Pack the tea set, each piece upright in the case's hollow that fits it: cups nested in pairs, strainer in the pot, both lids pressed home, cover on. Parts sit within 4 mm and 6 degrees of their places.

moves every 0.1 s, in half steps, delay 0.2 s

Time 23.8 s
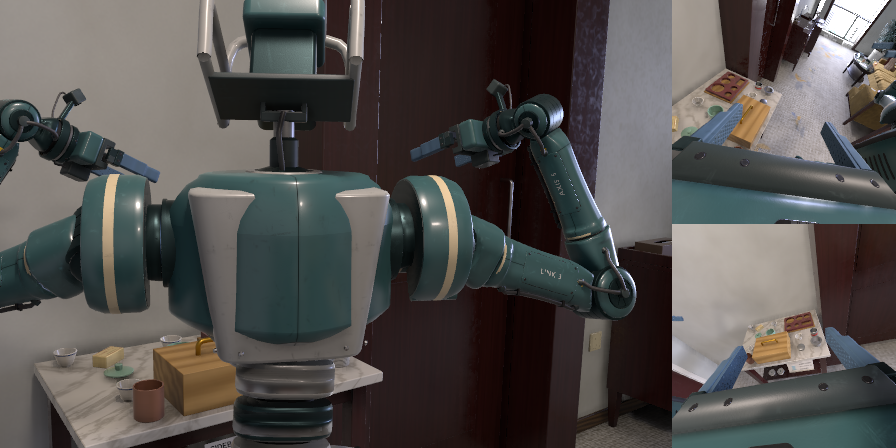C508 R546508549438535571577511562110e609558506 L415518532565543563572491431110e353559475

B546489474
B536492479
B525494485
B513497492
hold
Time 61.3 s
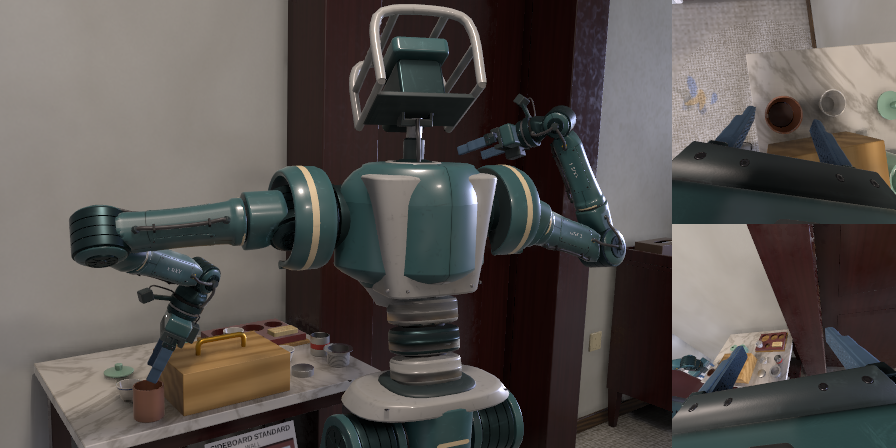C508 R582508639426535557564511576110e651558607 L410618561456589489475500597077e407539504

L496536499
L500520500500500500500
hold
L500500500
L500500500500500500478
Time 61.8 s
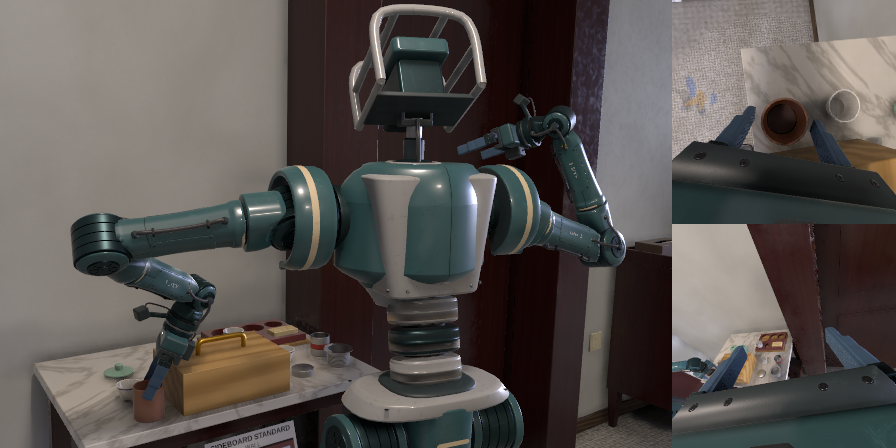C508 R582508640426535557564511576110e651558607 L408626561457589488475501597077e407543506

hold
L500502500
hold
hold
hold
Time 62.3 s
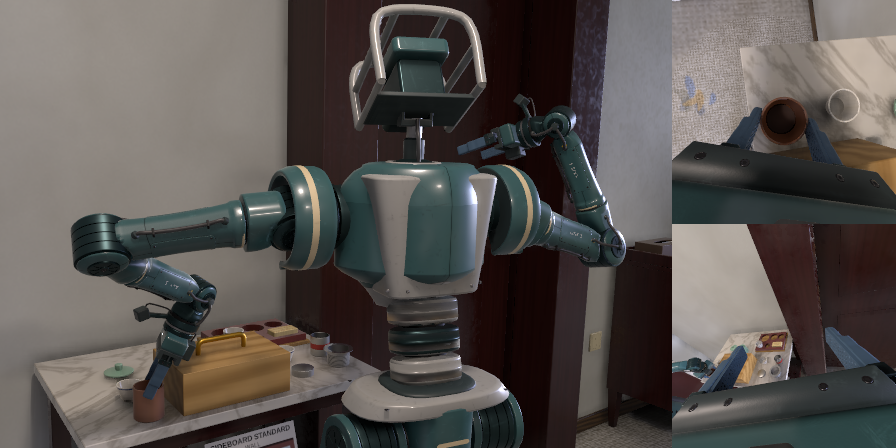C508 R582508639426535557564511576110e651558607 L408627561456589488475500597061e407543506

L500500500500500500494
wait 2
L500478500
L501450502
L500422506500502500500
L502406512500508500500
L505398526500516500500
L508402540500524500500
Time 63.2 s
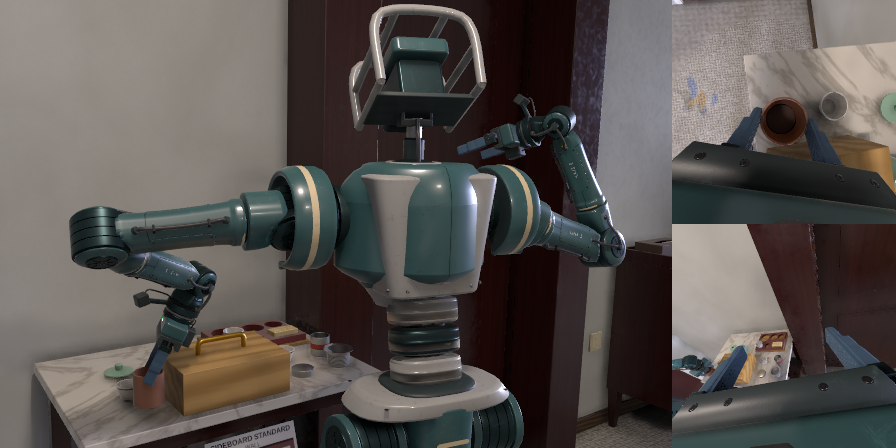C508 R582508639426535557564511576110e651558607 L408617562456589489475500597060e407539503

L514414557500530500500
L519428574500532500500
L524452591501532502500
L526476603501534502500e486552592
L529498606500536500500e493550596
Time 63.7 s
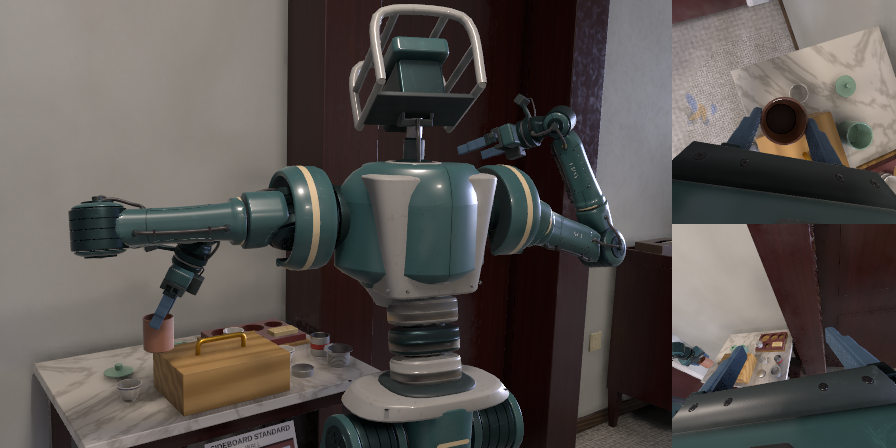C508 R582508639426535557564511576110e651558607 L411593574455589499498500600060e407538506

L531510608500536500500e498542592
L531520606502536499500e506540585
L531520606503536501500e511536579
L530522604502538499500
L530522604502538499500
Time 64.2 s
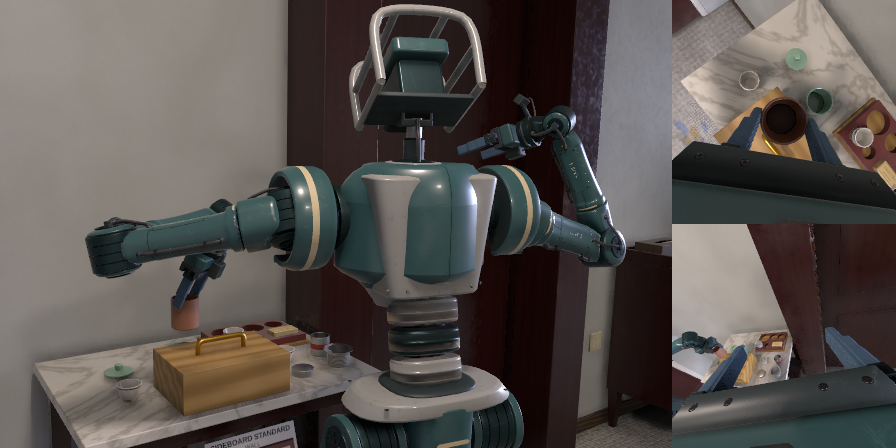C508 R582508639426535557564511576110e651558607 L419592602457589513530501595060e405550530

L532522603502538499500
L532520603503538501500
L532522603502538499500
L532522603500536500500
L531522606500536500500
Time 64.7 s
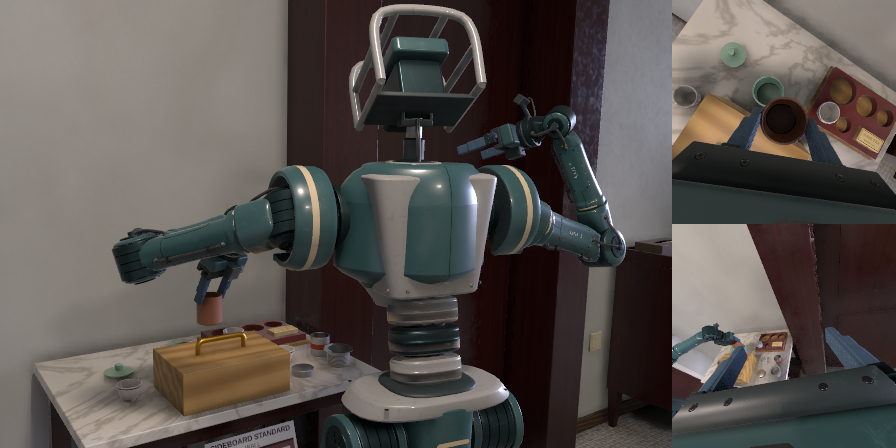C508 R582508639426535557564511576110e651558607 L427597630464589527561501579060e410557550

L533522605502536499500
L532522603502536499500
L532524603502534499500
L532528603502534499500
L531530601502532499500
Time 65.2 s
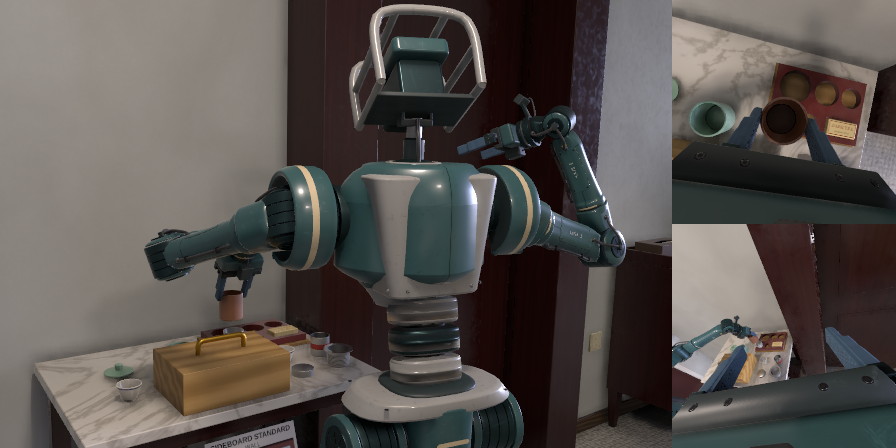C508 R582508639426535557564511576110e651558607 L436603658475590537584501554060e421560569

L529536594502528499500
L525542582503524501500
L515544554503516501500
L505540528502508499500
L499526509
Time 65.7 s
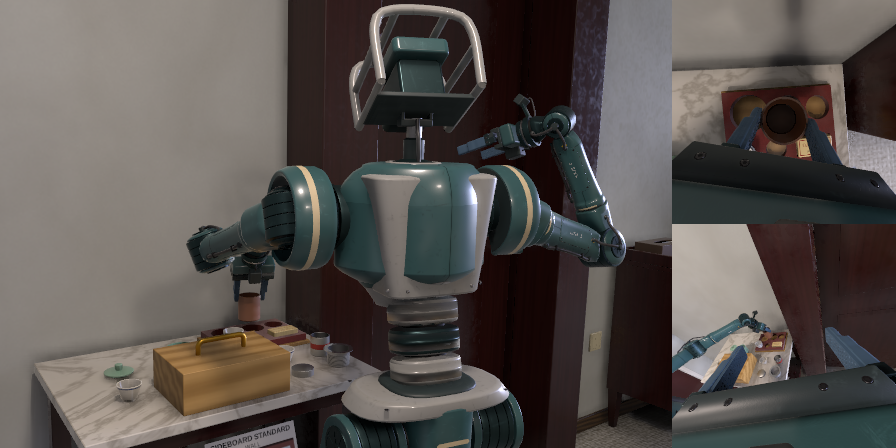C508 R582508640426535557564511576110e651558607 L444612684486590542596501529060e438560587

L500510500502500499500
hold
hold
L498500501
hold
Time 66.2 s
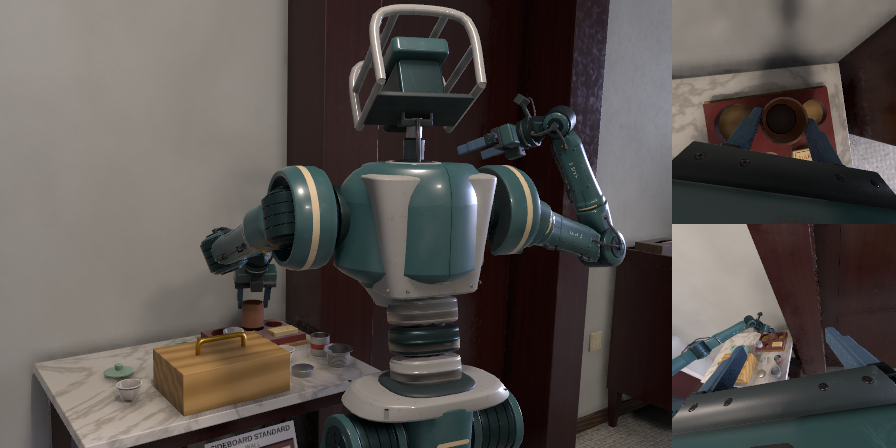C508 R582508639426535557564511576110e651558607 L445617688488589544597500525060e443561589

L501500502
L501502502
L501506502
L501510502
L500510500
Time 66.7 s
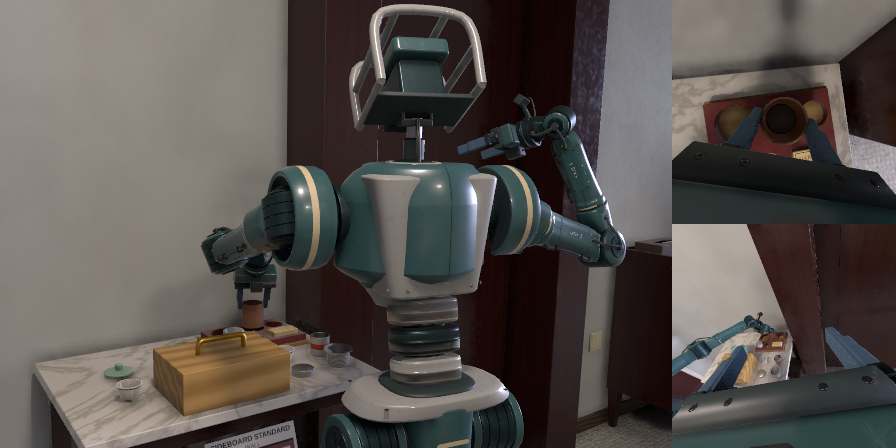C508 R582508639426535557564511576110e651558607 L445618688488589544597500526060e443561590

L500510500
L500510500
L502512499
L500512500
L500510500
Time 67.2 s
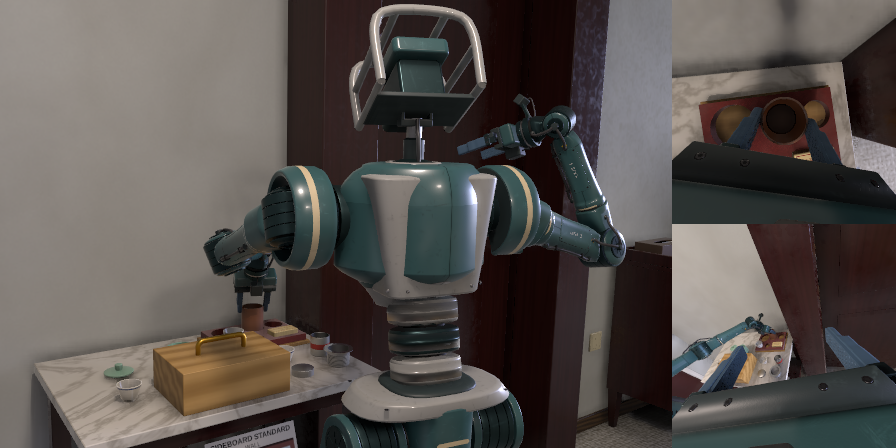C508 R582508639426535557564511576110e651558607 L445620688488589544597500526060e444562590

L500510500
L500510500
L500508500
L499508498
L500500500
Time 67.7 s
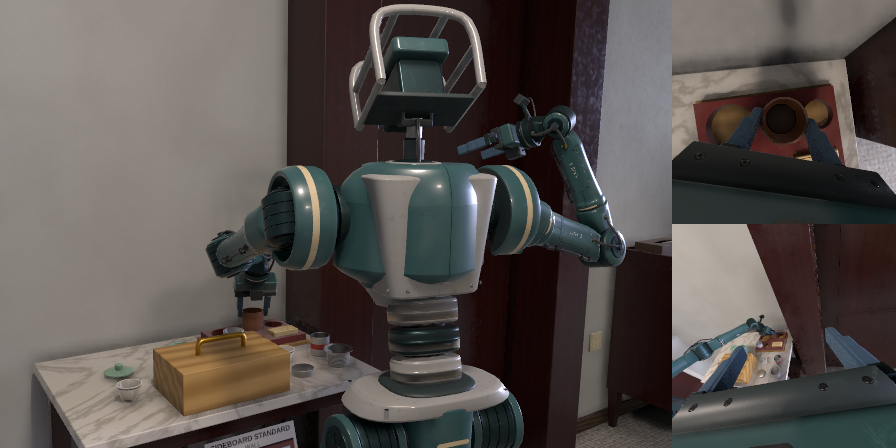C508 R582508639426535557564511576110e651558607 L445623688488589544597500526060e445563590

hold
hold
hold
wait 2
L500500500500500500514
L500500500500500500509
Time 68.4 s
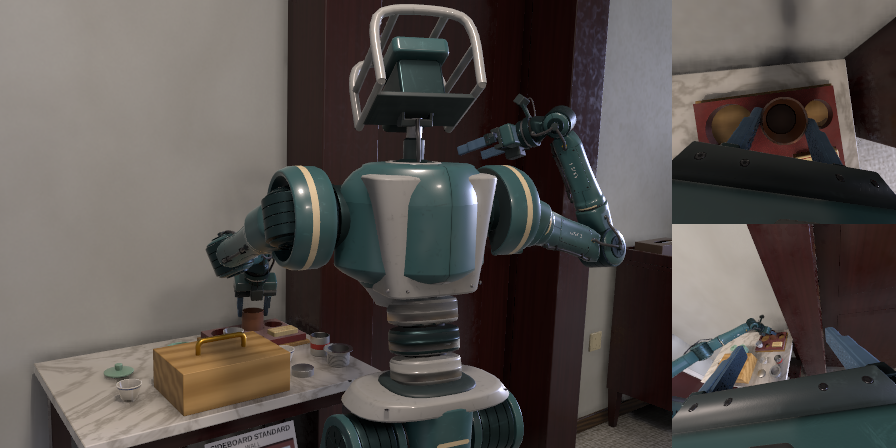C508 R582508639426535557564511576110e651558607 L445623688488589544597500526060e445563590

hold
hold
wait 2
L499476498
L495456491
L480456462500494500500
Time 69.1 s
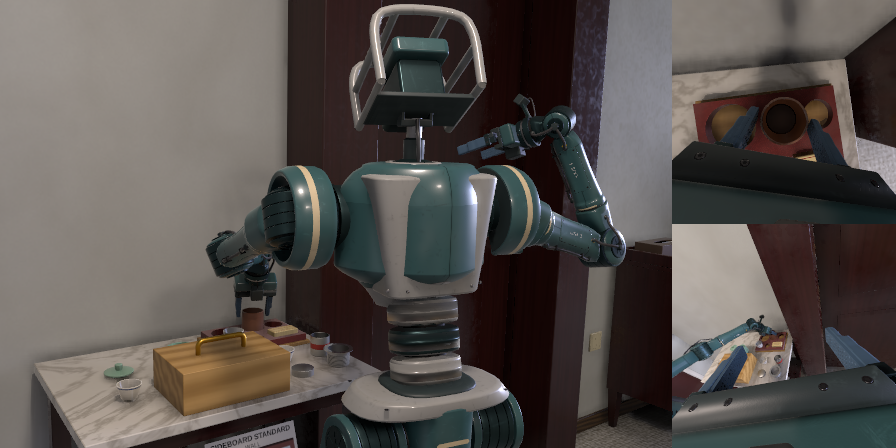C508 R582508639426535557564511576110e651558607 L445623688488589544597500526069e445563590

L465468430497490499500
L454482410497486499500
L452490405497484499500
L453496402497482499500
L453496402497482499500
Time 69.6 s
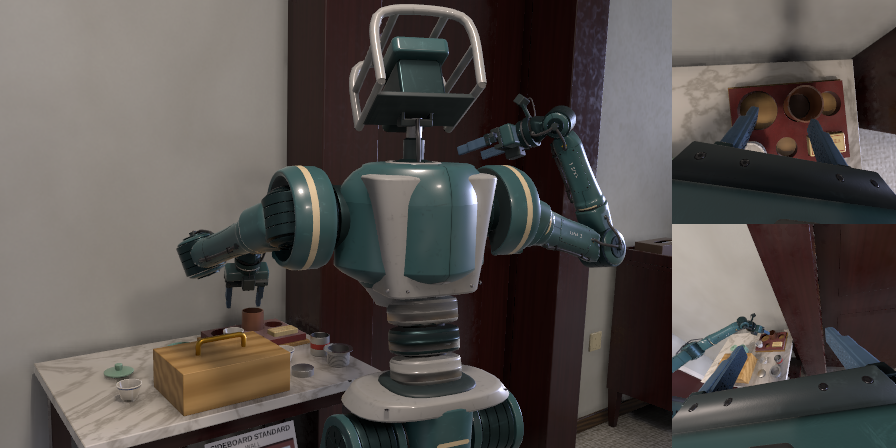C508 R582508639426535557564511576110e651558607 L439614676485589543595500532069e430562579

L450496401497480499500
L450496401497480499500
L451496403497480499500
L451496403497480497500
L452496400497480497500
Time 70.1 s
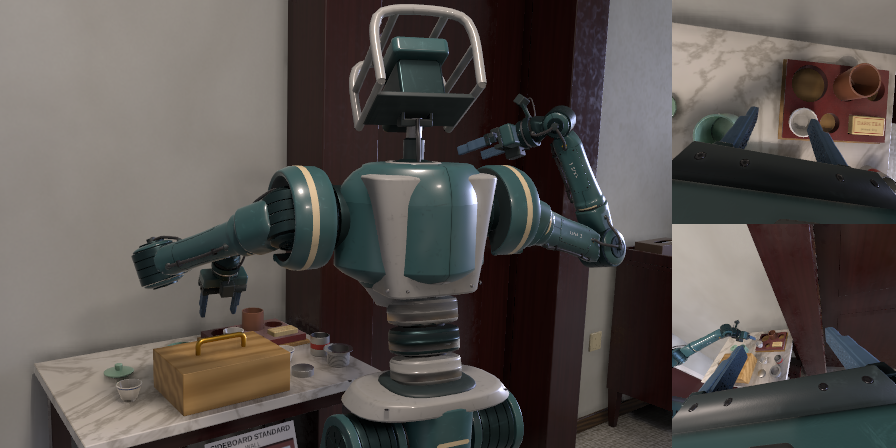C508 R582508639426535557564511576110e651558607 L426612649479590539588500548069e414562557

L452496400497480499500
L451494403497480499500
L451494403497480499500
L453496402497480499500
L453496402497480499500
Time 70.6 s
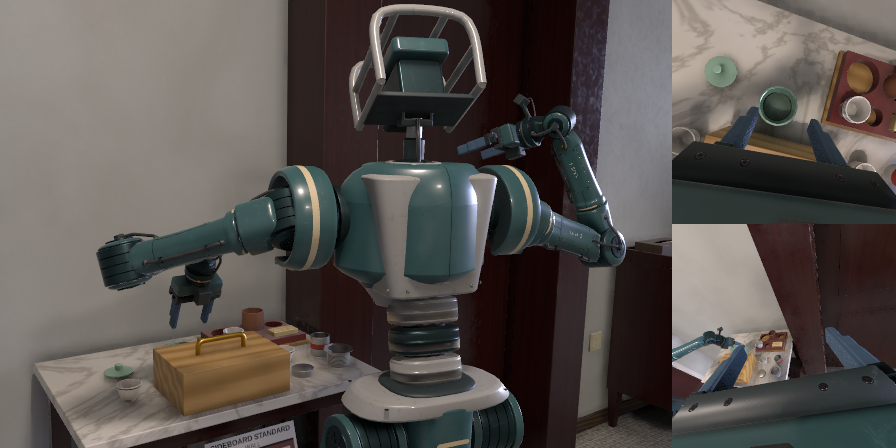C508 R582508639426535557564511576110e651558607 L413611623474591533578500563069e407556533

L451494403497482499500
L453496402497482499500
L454504404497484499500
L457518409499484496500
L465546432499488498500
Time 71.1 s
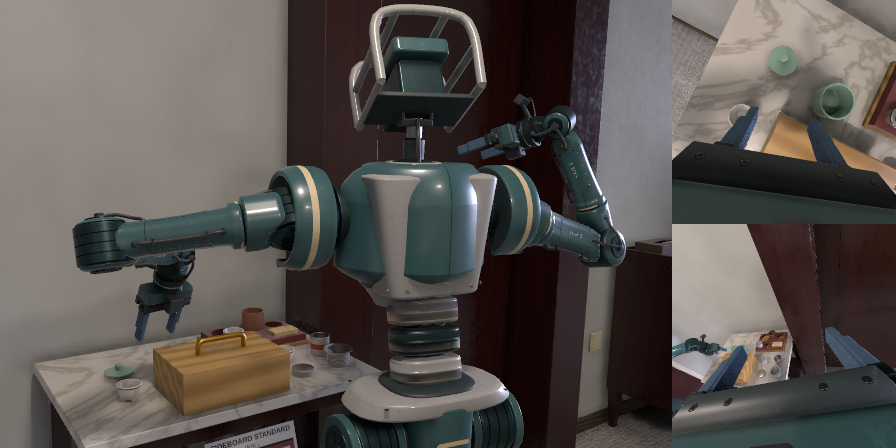C508 R582508639426535557564511576110e651558607 L400609596469591526565500576069e406542509

L478568457498492501500
L490566478498496501500
L497548492
L500526500
hold
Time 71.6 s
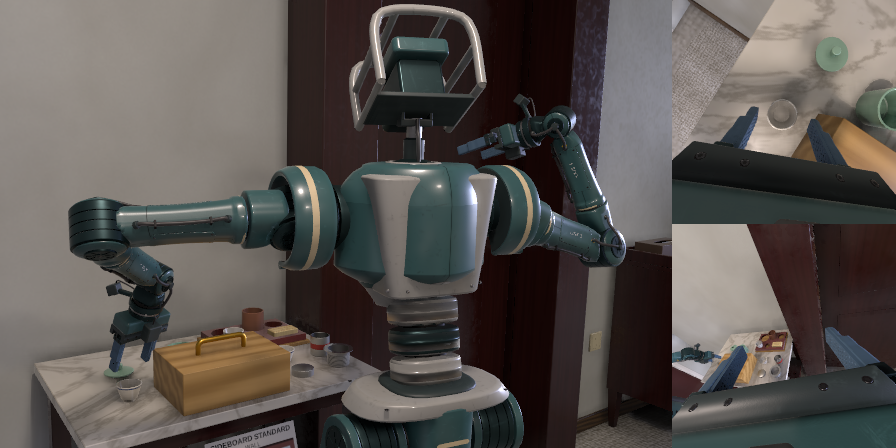C508 R582508639426535557564511576110e651558607 L393620581468592522558500582069e408536502

hold
hold
L499516503
L496532506
L498536505
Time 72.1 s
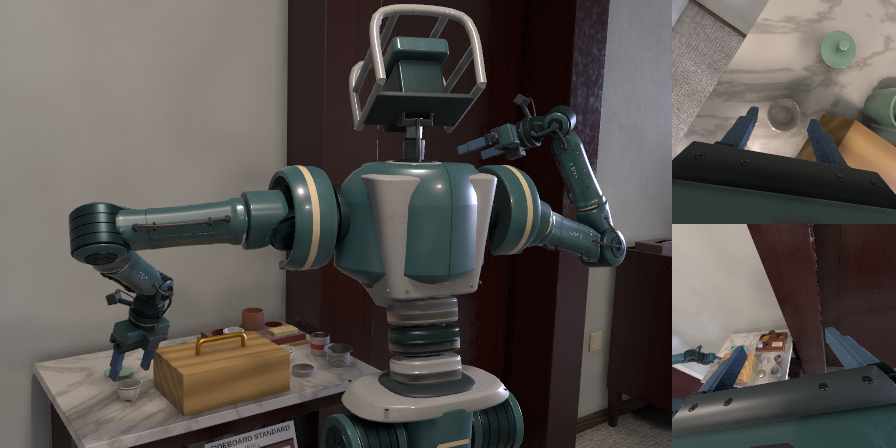C508 R582508639426535557564511576110e651558607 L393625580468592522558500582069e408538503

L497526503
L500514500
hold
hold
L500500500502500499479
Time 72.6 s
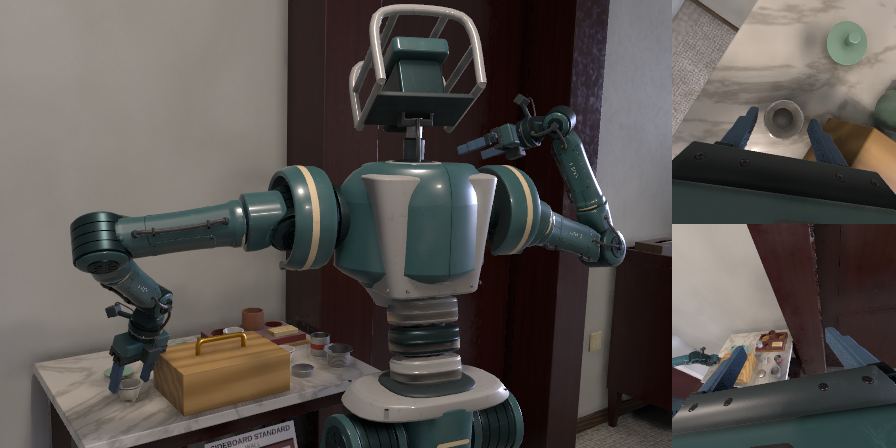C508 R582508639426535557564511576110e651558607 L392632581468592522558500582069e407542505

hold
hold
hold
hold
hold
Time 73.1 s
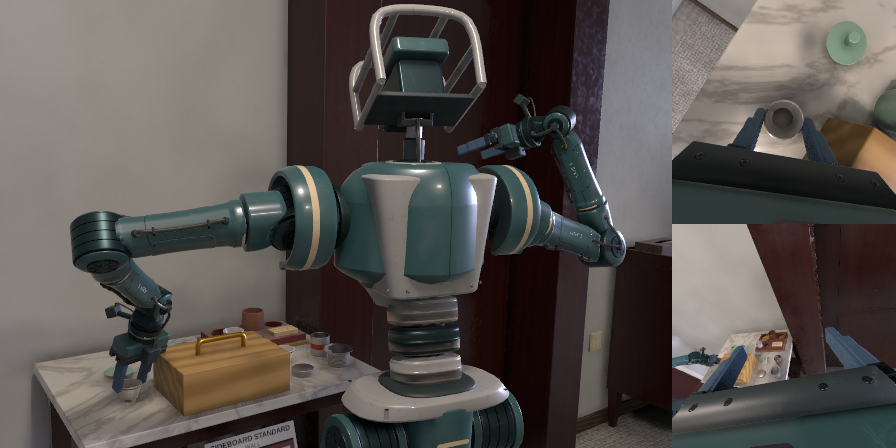C508 R582508639426535557564511576110e651558607 L392632581468592523558500582052e407542505

L500500500500500500495
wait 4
L501478502
L501452504
L503426508500506500500
L510412516500512500500
L519406531500520500500
L531412546499526498500
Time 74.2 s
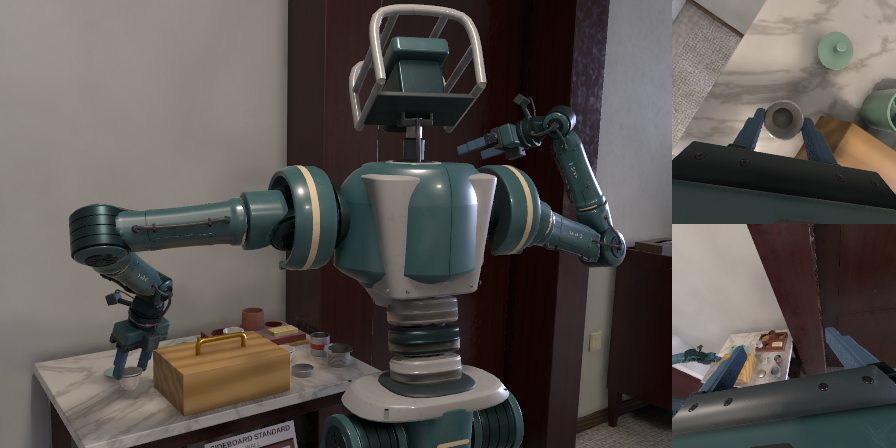C508 R582508639426535557564511576110e651558607 L392623582468592524559500581052e408538503

L541428562499532498500
L549446574500534500500
L554468583500534500500
L558484588500536500500e487546572
L561498589500536500500e490542582
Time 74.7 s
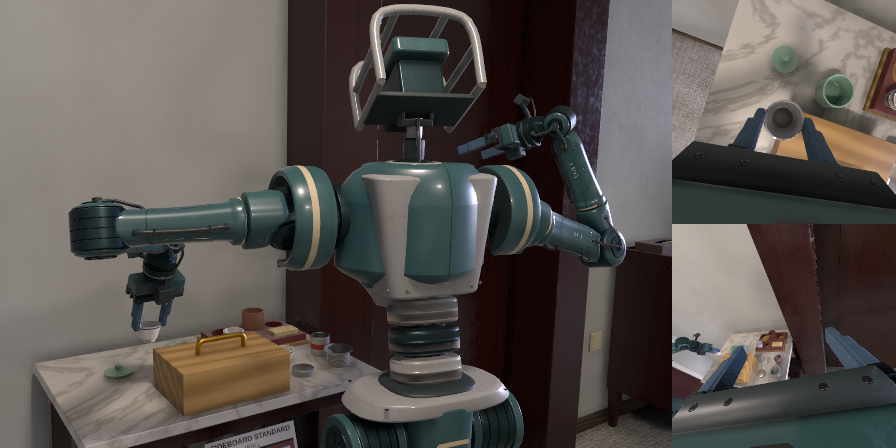C508 R582508639426535557564511576110e651558607 L402602595476592530577500564052e407538505

L560506587502536499500
L559510585502536499500
L557510584500536500500
L559510583500536500500
L559508583502536499500
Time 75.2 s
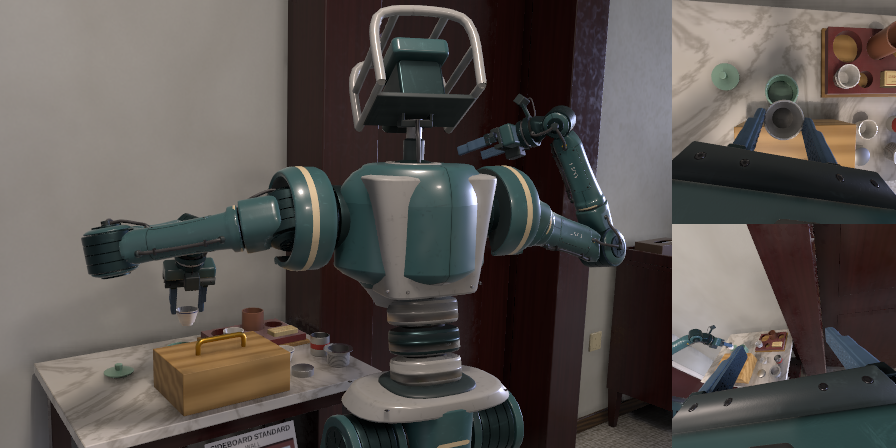C508 R582508639426535557564511576110e652558607 L417601619487592537594499534052e405550526

L559510583502536499500
L559510585502536499500
L561514584500536500500
L561520584500536500500
L559530583502534499500
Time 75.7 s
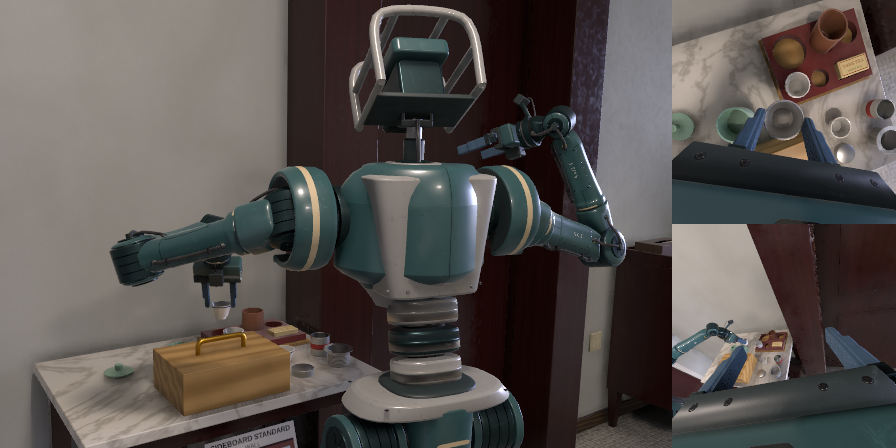C508 R582508639426535557564511576110e651558607 L432603639499592539600499504052e410558549

L555540578502530499500
L546556564503526501500
L536566549503522501500
L519562525500514500500
L505546509
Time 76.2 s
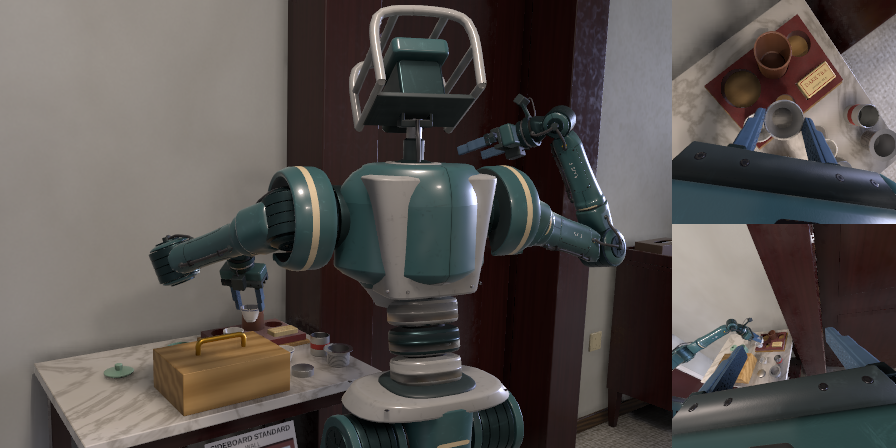C508 R582508640426535557564511576110e651558607 L448613663512592537596499471052e423563570

L500526500
hold
hold
L498500501
hold
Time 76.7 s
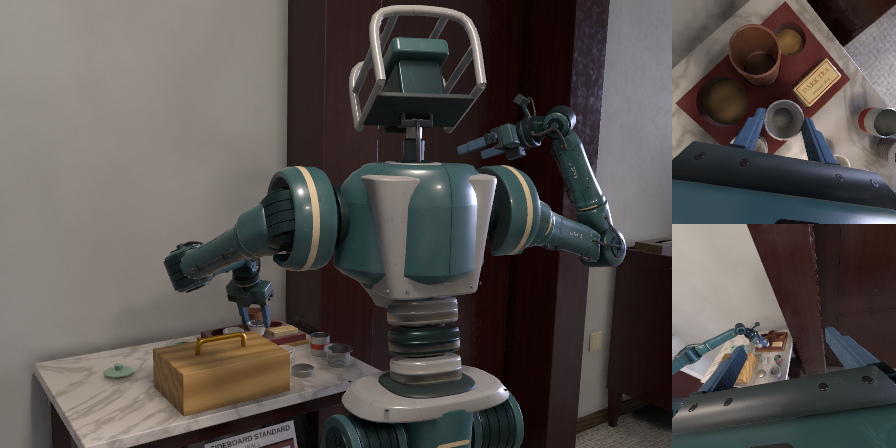C508 R582508639426535557564511576110e651558607 L451624666514592536594499465052e427567573

hold
L498500501
L496500501
L498504501
L500508500
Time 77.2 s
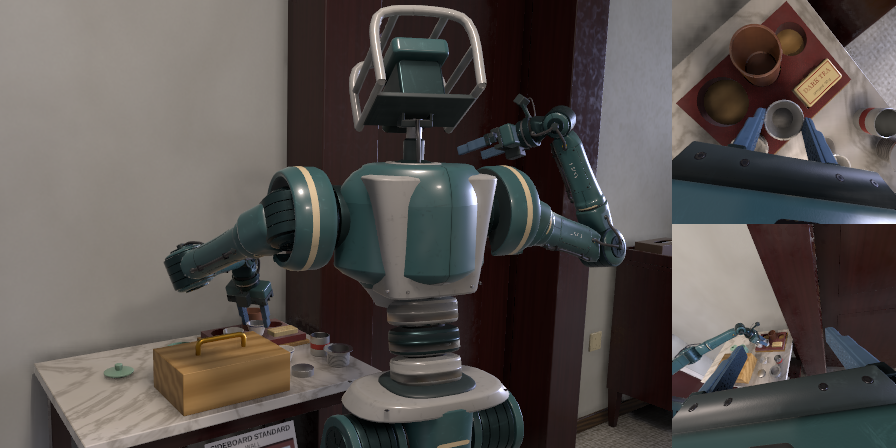C508 R582508639426535557564511576110e651558607 L451624666514592536594499465052e427567573

L500512500
L500512500
L500512500
L500510500
L500510500
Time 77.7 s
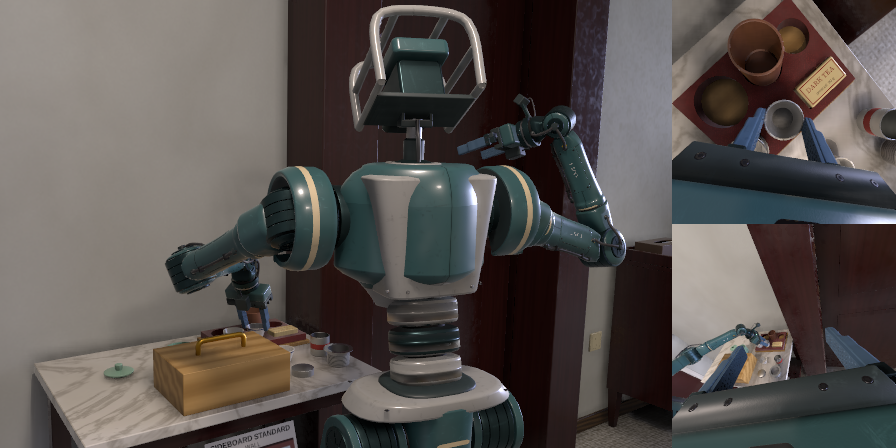C508 R582508639426535557564511576110e651558607 L450626667514592536594499465052e428568574

L499512498
L499512498
L500508500
L500508500
L500500500
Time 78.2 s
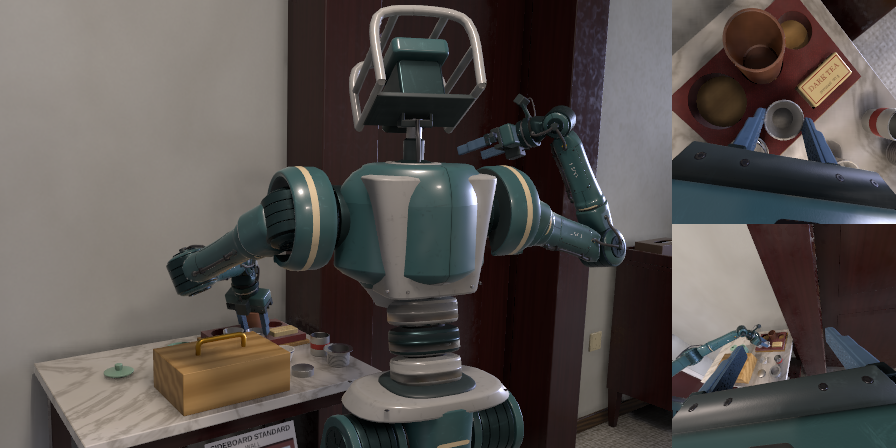C508 R582508639426535557564511576110e651558607 L450629667514592536594499465052e429569573

hold
hold
hold
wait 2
L500500500500500500514
L500500500500500500510
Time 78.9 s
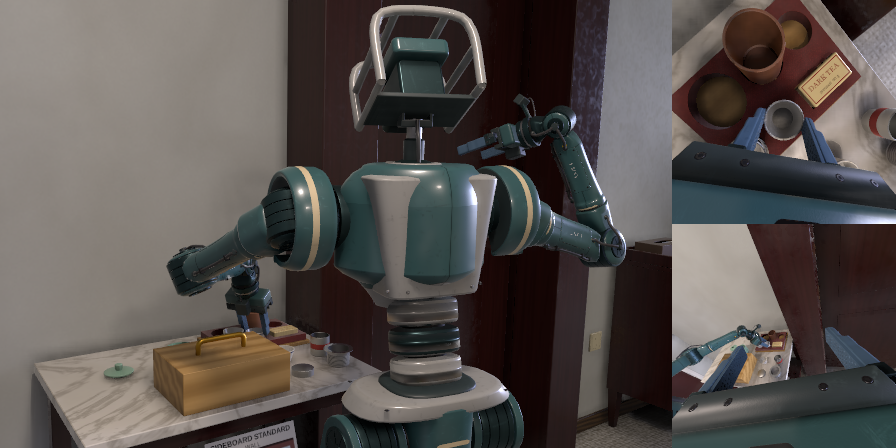C508 R582508639426535557564511576110e651558607 L450629666514592536594499465052e429569574

L500498500
hold
hold
hold
L497478499
L494456494500496500500
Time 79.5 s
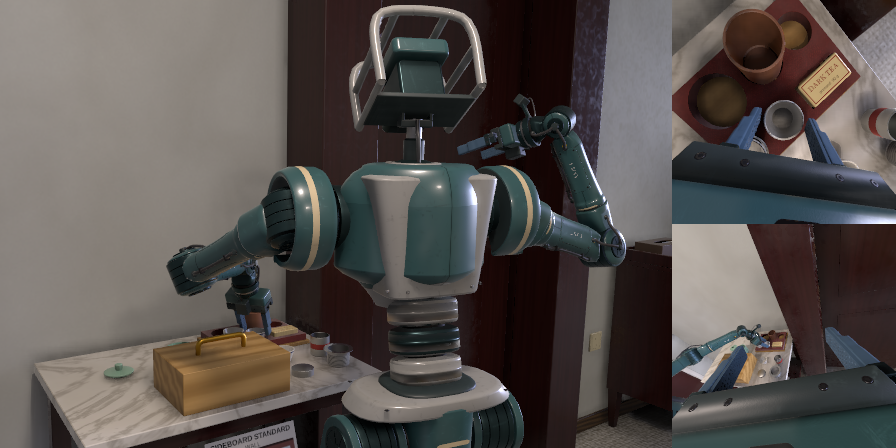C508 R582508639426535557564511576110e651558607 L450629666514592536594499465062e429569574

L477446476500484500500
L459450457500472500500
L452464449500472500500
L460482453500478500500
L476494473500488500500
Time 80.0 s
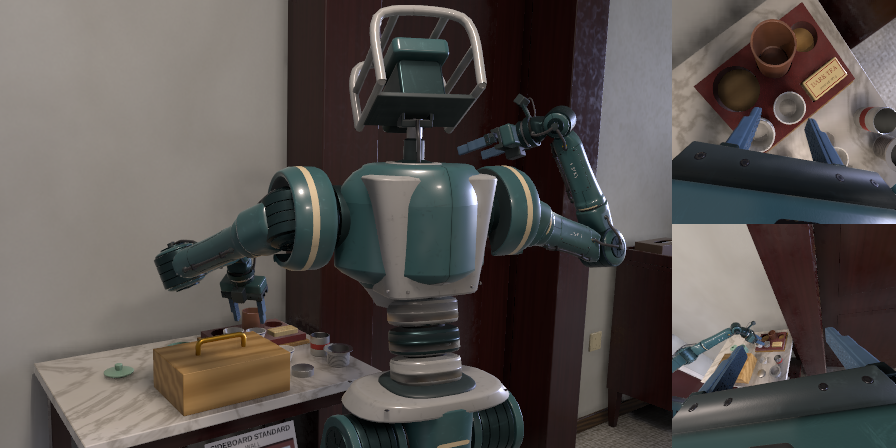C508 R582508640426535557564511576110e651558607 L446619661510592538597500476062e422565568

hold
hold
hold
B500499499
B501495490
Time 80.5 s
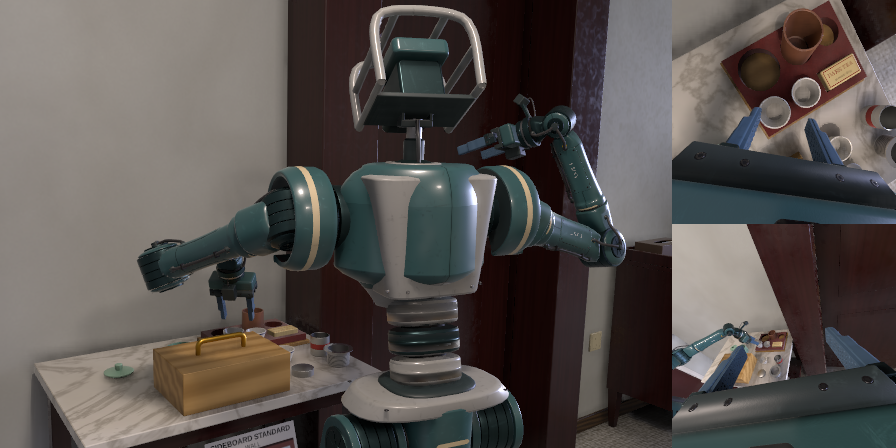C508 R582508639426535557564511576110e651558607 L440616655506592539599500486062e418564561

B503487474
B505479458
B506473448
B506473447
B506476454
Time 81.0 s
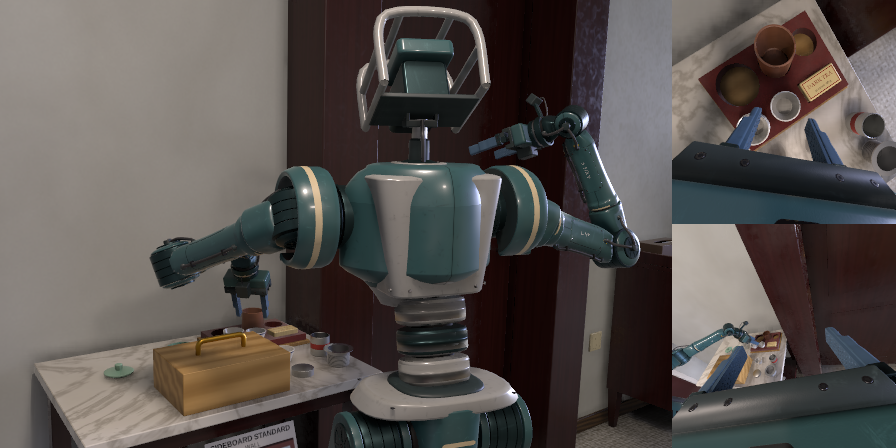C508 R593508639430535563569510571110e660558602 L452616665509592538598499479062e424564573

B504483467
B502493484
hold
hold
hold
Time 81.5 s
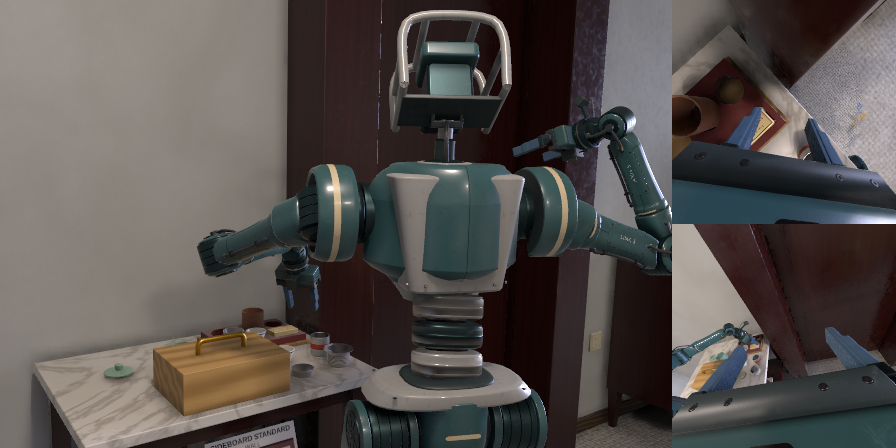C508 R617509637440535572579511561110e677558590 L482616682514592536594500465062e439564595

hold
L502500499
hold
hold
hold
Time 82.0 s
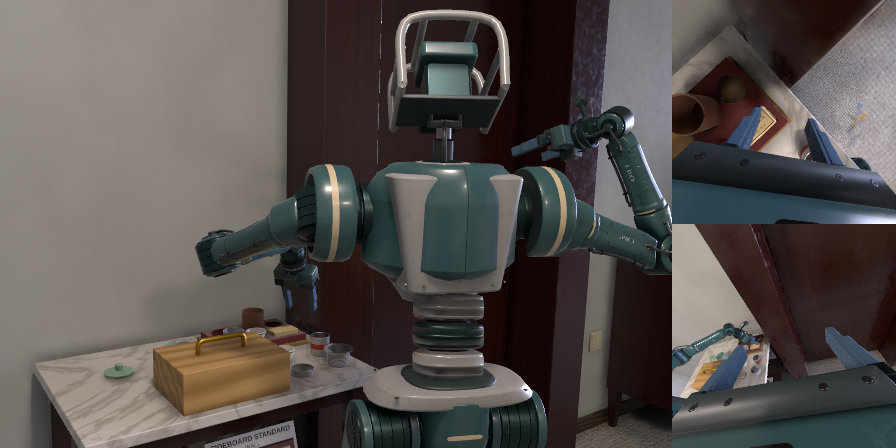C508 R616508636440535572579511561110e677558590 L480616682514592536594500465062e438564595

L482500485500492500530
L460502470500482500500
L443502458500472500500
L435502453502466499500
L433502449502462499500
